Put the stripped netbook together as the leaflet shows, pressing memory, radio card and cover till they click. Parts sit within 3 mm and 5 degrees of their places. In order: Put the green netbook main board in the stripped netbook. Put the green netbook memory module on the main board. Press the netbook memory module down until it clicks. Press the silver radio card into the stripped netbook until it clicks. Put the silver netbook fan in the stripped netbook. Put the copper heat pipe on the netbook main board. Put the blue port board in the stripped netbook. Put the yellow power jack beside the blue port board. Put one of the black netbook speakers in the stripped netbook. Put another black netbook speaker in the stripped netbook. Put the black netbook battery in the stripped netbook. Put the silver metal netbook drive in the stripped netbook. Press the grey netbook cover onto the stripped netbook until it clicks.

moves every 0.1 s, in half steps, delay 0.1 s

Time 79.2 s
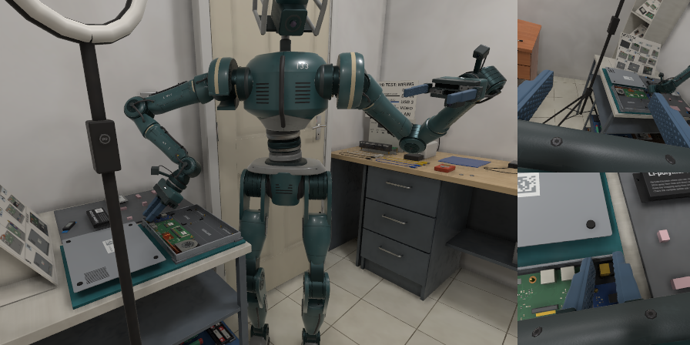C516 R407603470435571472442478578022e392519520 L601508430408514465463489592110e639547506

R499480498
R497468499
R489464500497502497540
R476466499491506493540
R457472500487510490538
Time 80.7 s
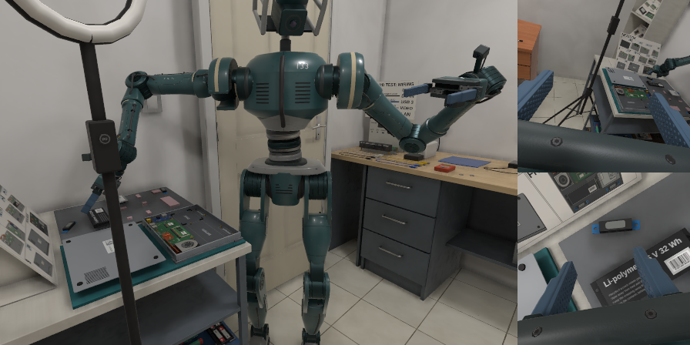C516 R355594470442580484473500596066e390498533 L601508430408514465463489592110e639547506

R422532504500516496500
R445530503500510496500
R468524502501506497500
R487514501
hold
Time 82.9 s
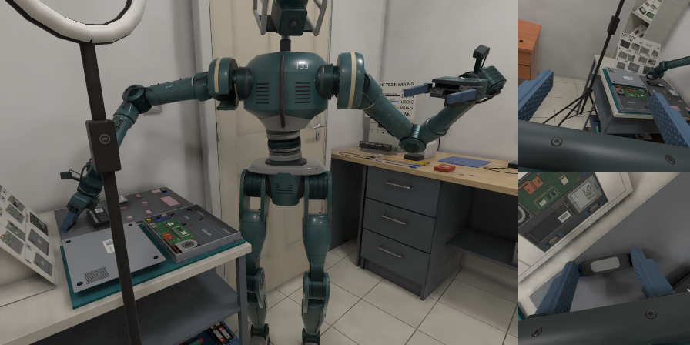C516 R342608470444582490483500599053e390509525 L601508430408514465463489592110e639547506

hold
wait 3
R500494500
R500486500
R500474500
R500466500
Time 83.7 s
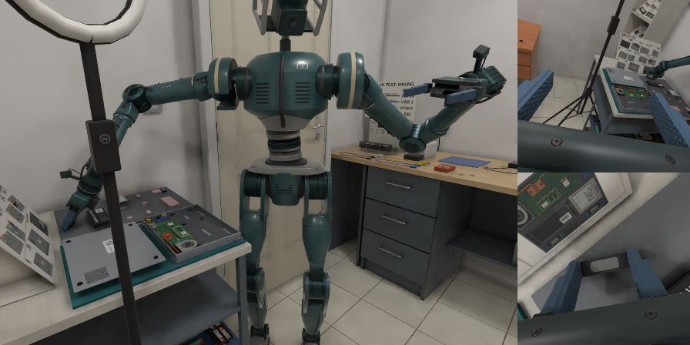C516 R342606470444582490483500599053e390507527 L601508430408514465463489592110e639547506

R500462500
R500462500
R500470500
R500482500
R500492500
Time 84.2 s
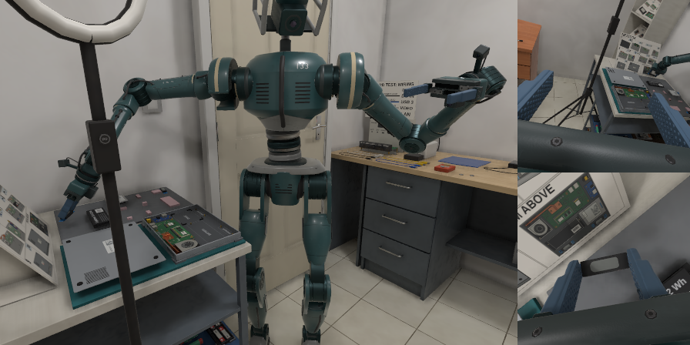C516 R342597470444582490483500599053e390502530 L601508430408514465463489592110e639547506

hold
hold
hold
B500502497
B501508490
B502516479
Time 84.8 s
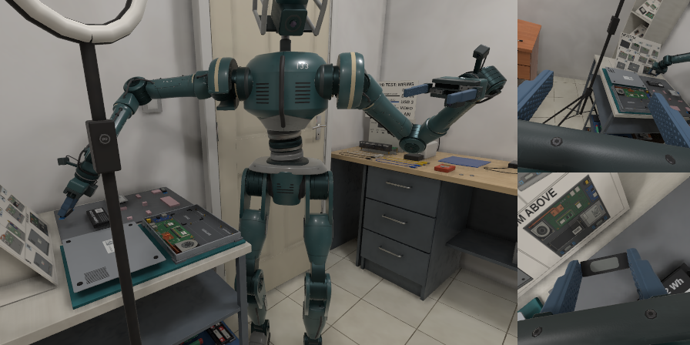C516 R342596471444582491484500599053e391502532 L601508430407514465464489593110e640547504

B503523469
B504528462
B505530458
B505530458
B505529460
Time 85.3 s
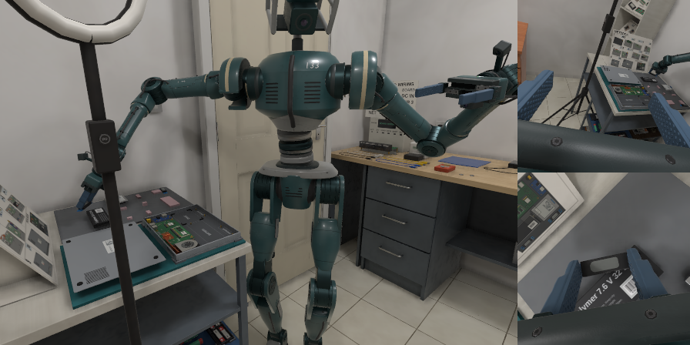C516 R350596490443582498497500600053e408502545 L601508416404514478476489597110e650547483

B504525466
B502518475
B501509486
hold
hold
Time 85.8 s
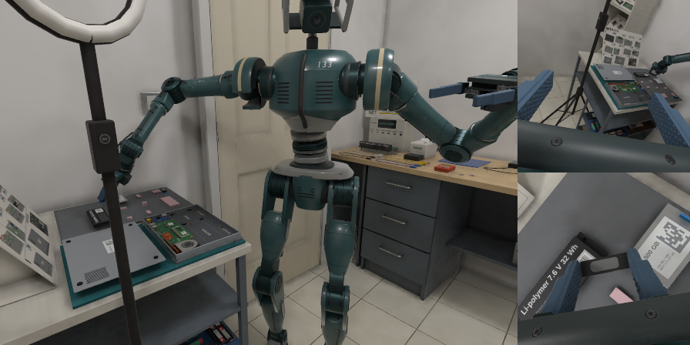C516 R357596504443582504507500600053e418502552 L600508405402514487486489598110e654547470

hold
hold
hold
hold
R513498495500508500500
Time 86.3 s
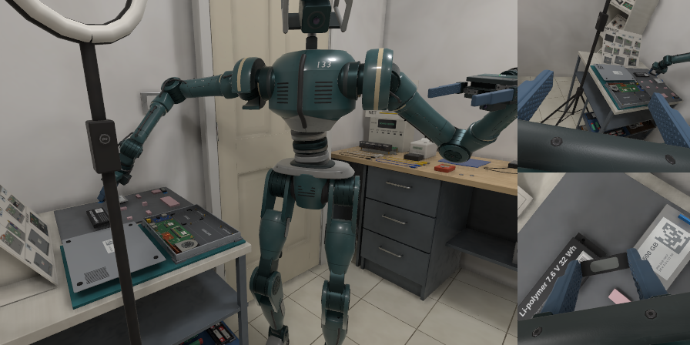C516 R357596504443582504506500600053e418502552 L600508406402514487485489598110e654547471

R532496487500520500500
R556492477500534500500
R574490470500546500500
R585492465500556500500
R591492463500558500500
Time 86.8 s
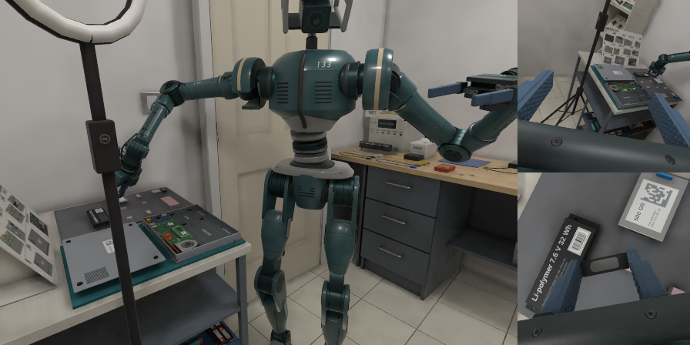C516 R373594498448582522540500592053e416506547 L600508406402514487485489598110e654547471

R596494461500560500500
R598494460500560500500
R597496458500560500500
R597498458500560500500
R600502459500560500500
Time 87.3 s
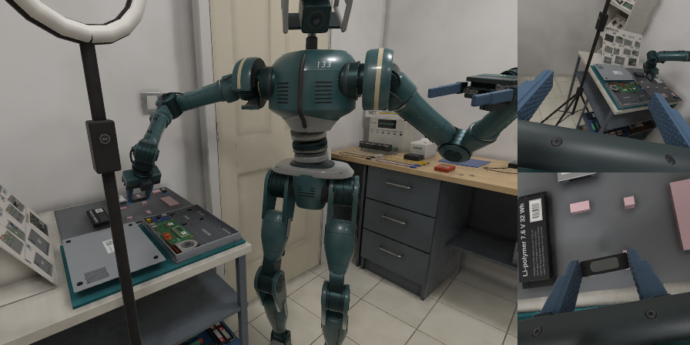C516 R399592488467582547582500557053e416519532 L600508406402514487485489598110e654547471

R601502457500558500500e508538441
R599502458500558500500e509530442
R599502456500560500500e508520445
R599502456499560498500e507508448
R600502455499560498500e506500450
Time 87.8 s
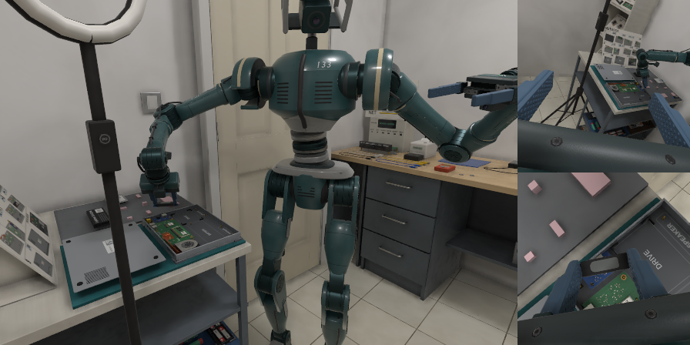C516 R427592476497582557600500505053e418526517 L600508406402514487485489598110e654547471

R600504455498558501500e509508458
R600506453498558501500e513522469
R599508451499560498500e516528476
R599512451499560498500e518528480
R596512450498560501500
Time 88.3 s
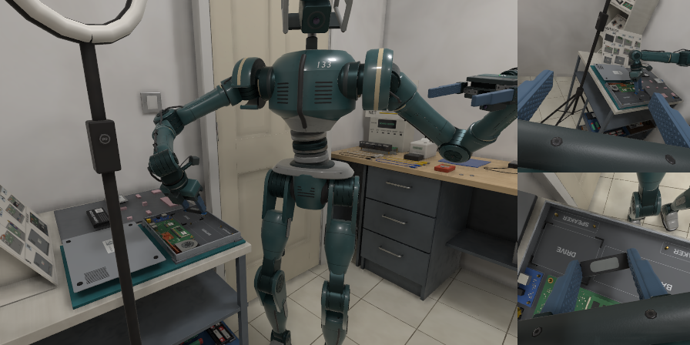C516 R454594464528582551588500452052e422531508 L600508406402514487485489598110e654547471

R594514451498558501500
R582518456498550501500
R564520466500538500500
R539518480499524498500
R517514489497512499500
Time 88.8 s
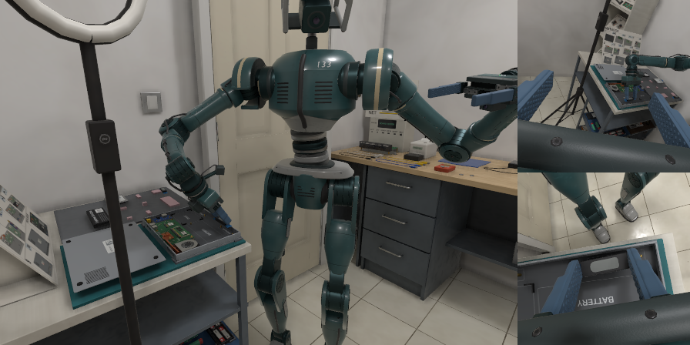C516 R474598454545582536562500421052e427538505 L600508406402514487485489598110e654547471

R505508496
hold
hold
R500500500
R503504501
R503508501498500501500
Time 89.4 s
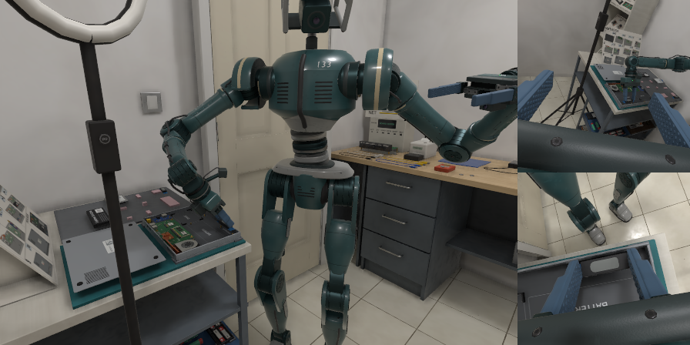C516 R475599454546582534560500420052e427539505 L600508406402514487485489598110e654547471

R503512501
R503516501
R502516499
R500514500
R500510500
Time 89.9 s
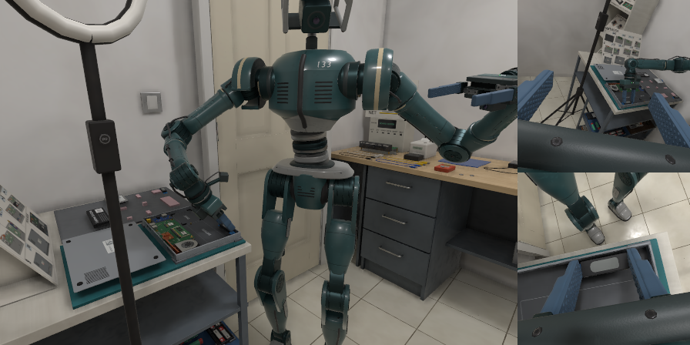C516 R476603454546582534560499420052e428540505 L600508406402514487485489598110e654547471

R500508500
hold
hold
R498502501501500502510
R498502501501500502507
hold
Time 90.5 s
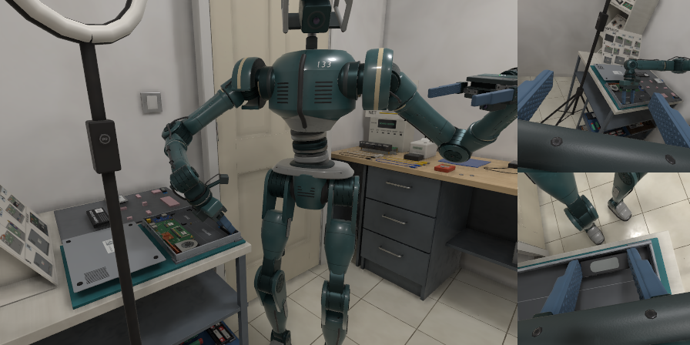C516 R475604454545582534560499420057e429540505 L600508406402514487485489598110e654547471

hold
hold
R502492499
R500484500
R498474501
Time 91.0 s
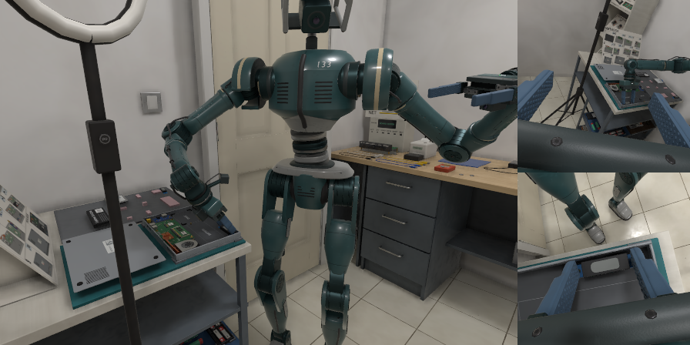C516 R475603454545583534560500420059e428540505 L600508406402514487485489598110e654547471

R498466505500500500506
R488466518
R474470537
R459478560500502500500
R446482576
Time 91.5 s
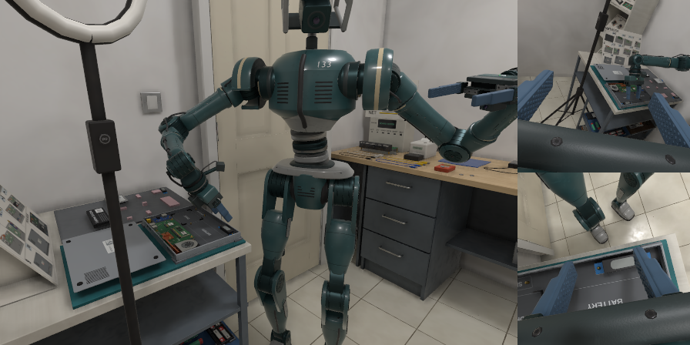C516 R470595462545583533560500420065e423534514 L600508406402514487485489598110e654547471

R439486583502502499500
R438488586502502499500
R438490586502502499500
R438494588502502499500
R438498588
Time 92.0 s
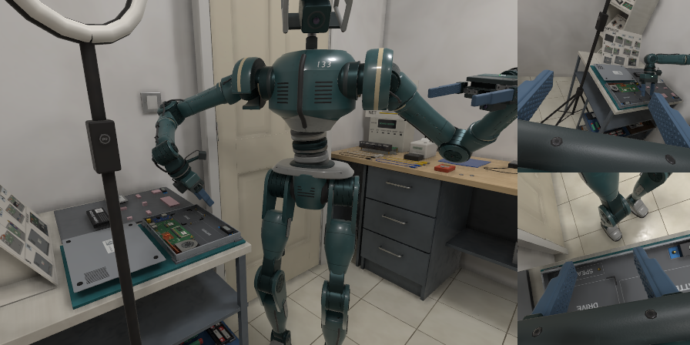C516 R452592485546582533558500418065e417520537 L600508406402514487485489598110e654547471

R436498586500502500500
R436498586
R437498588502502499500
R438500588502502499500
R437502588
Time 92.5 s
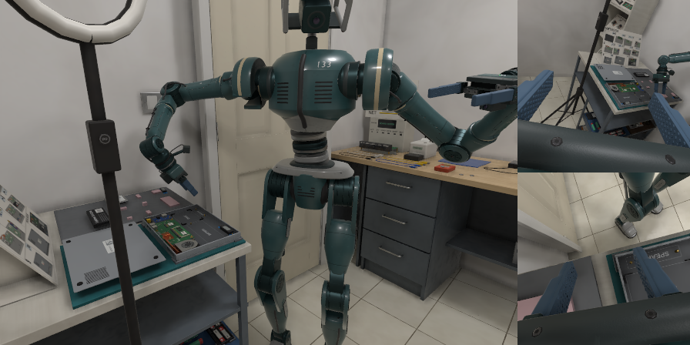C516 R435592508547582532556500417065e417502551 L600508406402514487485489598110e654547471

R437502588500502500500
R436502586
R438502586503502501500
R438504588
R438510586500502500500
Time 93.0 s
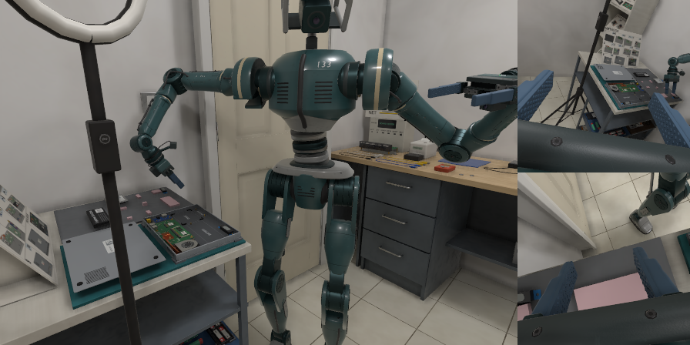C516 R417593531548582531554500416065e420491556 L600508406402514487485489598110e654547471

R438514586500502500500
R438516586
R439518585
R446520576500502500500
R456520561
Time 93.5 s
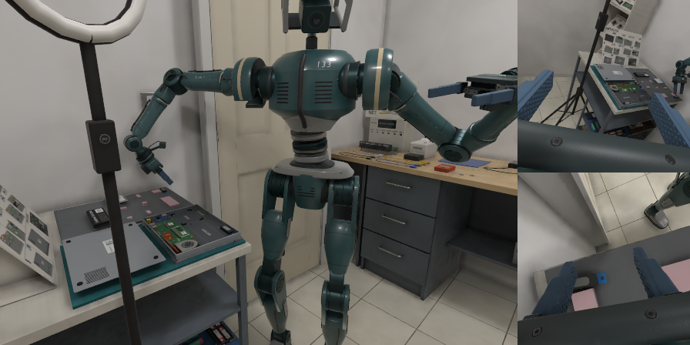C516 R400598553549582530553500415065e419495555 L600508406402514487485489598110e654547471

R469516541
R484512524503500501500
hold
R499502503
hold
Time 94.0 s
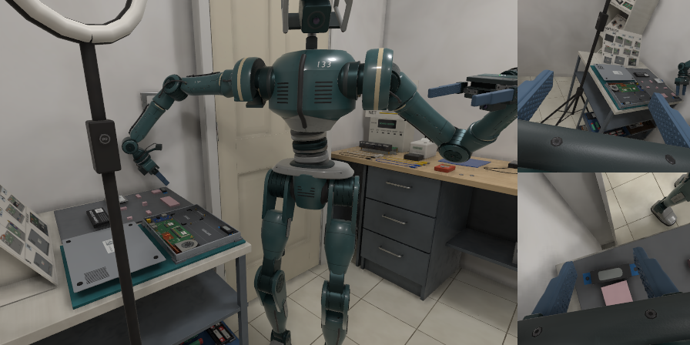C516 R396600560549582530552501415065e419499554 L600508406402514487485489598110e654547471

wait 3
R499506498
R498512496497500499500
R498520496
R498526496497500499500
R501526497
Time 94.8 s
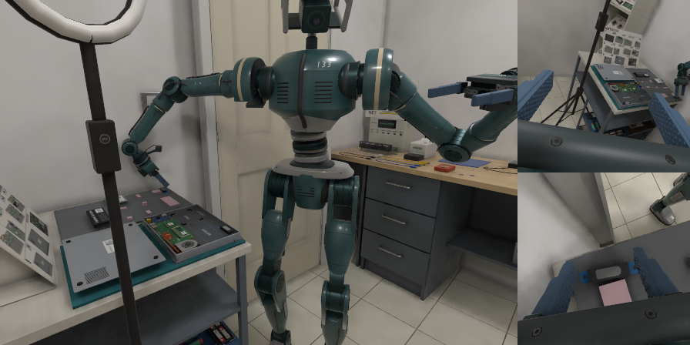C516 R396604559549582529552499415065e418503553 L600508406402514487485489598110e654547471

R499520498
R500512500
R500508500
R500504500
hold
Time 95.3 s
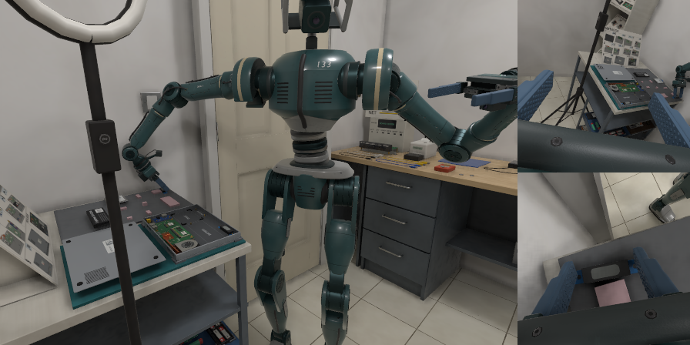C516 R396608559549582529552498415065e418506552 L600508406402514487485489598110e654547471

hold
R500500500500500500477
hold
hold
hold
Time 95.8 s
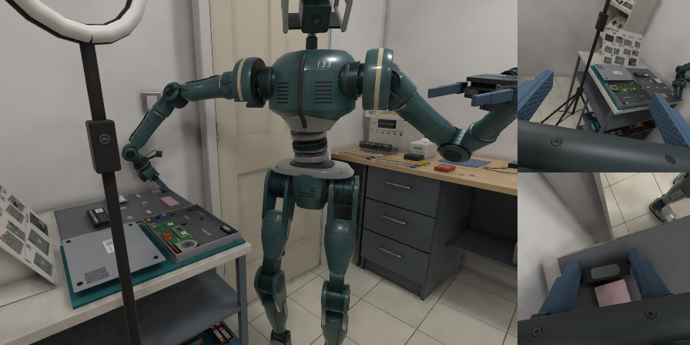C516 R396608559549582529552498415053e418506552 L600508406402514487485489598110e654547471

hold
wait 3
R500494500
R502484499
R502474499
R501466497500496500500
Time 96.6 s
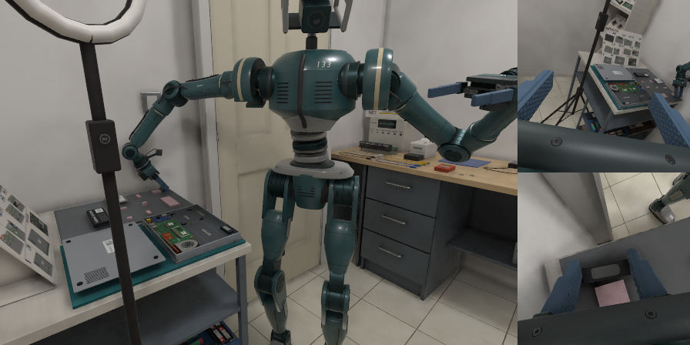C516 R396605559549582529552499415053e418503553 L600508406402514487485489598110e654547471

R505464491500488500500
R511468485502476499500
R521476477502460499500
R526482468502448499500
R526484463500444500500e507476512
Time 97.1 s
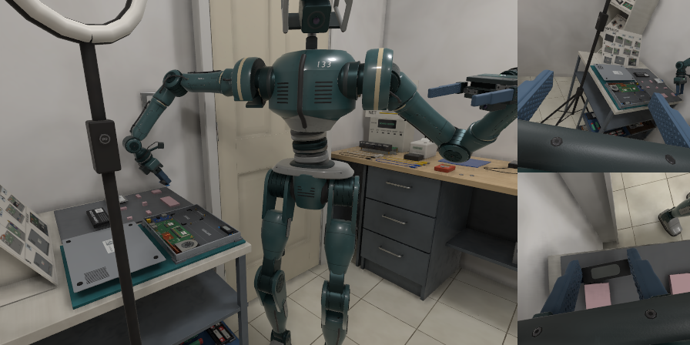C516 R400597554538582543575500434053e419493556 L600508406402514487485489598110e654547471

R527484461500442500500
R529486460500442500500
R528488458502440499500
R526490457502440499500
R526492457499440498500
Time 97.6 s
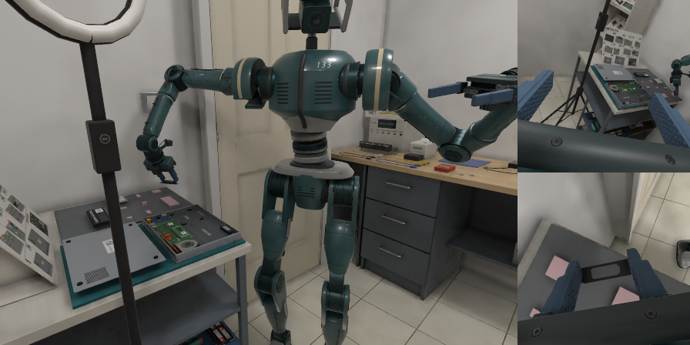C516 R408593543509582557599500484053e420490557 L600508406402514487485489598110e654547471

R528496458499440498500
R530498456500440500500
R529500454502442499500
R526500453502442499500
R526500453500440500500
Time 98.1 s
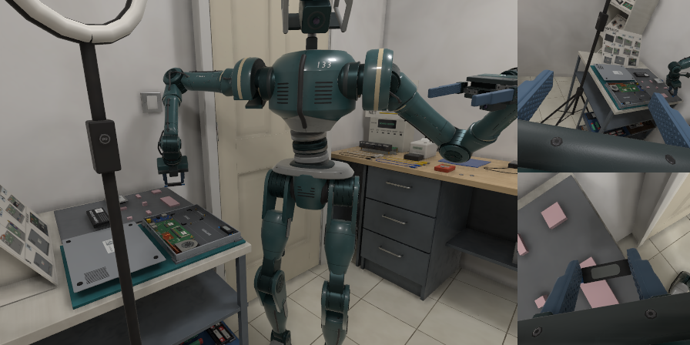C516 R415592531478582553592500540053e419494555 L600508406402514487485489598110e654547471

R528500452500440500500
R530502451500440500500
R529502449500440500500
R530500451500440500500
R532500450500440500500
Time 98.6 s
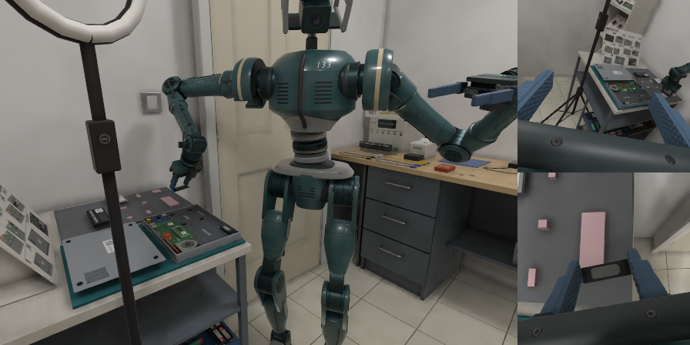C516 R423592518452582532555500583053e418503553 L600508406402514487485489598110e654547471

R533502448500442500500
R533502448500440500500
R533504448502440499500
R535506447500440500500
R537510446500440500500
